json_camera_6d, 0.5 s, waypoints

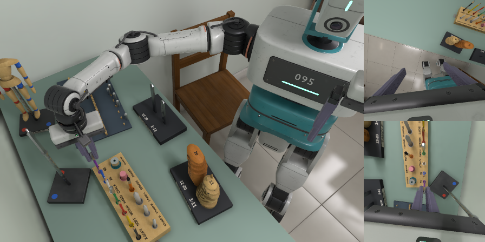R -277 106 841, 0 59 80, -90 35 -26, 10. L 330 56 543, 0 60 80, -86 -41 31, 128. Base. Camera 884, 0 -60 -80
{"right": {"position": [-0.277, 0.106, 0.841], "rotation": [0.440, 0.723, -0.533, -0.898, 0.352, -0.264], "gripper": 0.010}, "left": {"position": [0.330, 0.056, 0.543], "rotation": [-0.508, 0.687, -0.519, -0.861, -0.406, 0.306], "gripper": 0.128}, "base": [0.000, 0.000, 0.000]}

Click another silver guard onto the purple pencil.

{"right": {"position": [-0.276, 0.112, 0.848], "rotation": [0.440, 0.723, -0.533, -0.898, 0.352, -0.264], "gripper": 0.021}, "left": {"position": [0.330, 0.056, 0.543], "rotation": [-0.508, 0.687, -0.519, -0.861, -0.406, 0.305], "gripper": 0.128}, "base": [0.000, 0.000, 0.000]}
